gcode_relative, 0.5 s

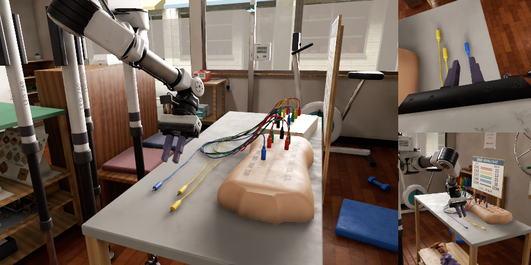R 499 -232 841, 2 -69 -72, -100 -1 -2, 22. Base. Camera 847 -860 1130, -37 88 -30, 92 38 -3

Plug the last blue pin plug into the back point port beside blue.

G91 G1 X-4.4 Y-5.6 Z-6.6 A-1.5 B0.4 C0.4 S22.3
